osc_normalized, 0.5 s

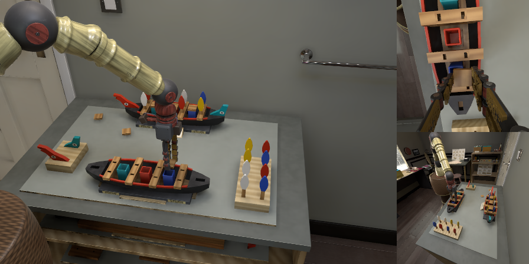R 460 -464 141, 0 1 -100, 100 -5 0, 38. Base. Camera -464 -735 966, 79 14 -59, 17 -99 -1

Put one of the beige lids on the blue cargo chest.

[-0.083, 0.003, -0.046, -0.002, -0.004, 0.050, 0.55, 0.000, 0.000, 0.000]
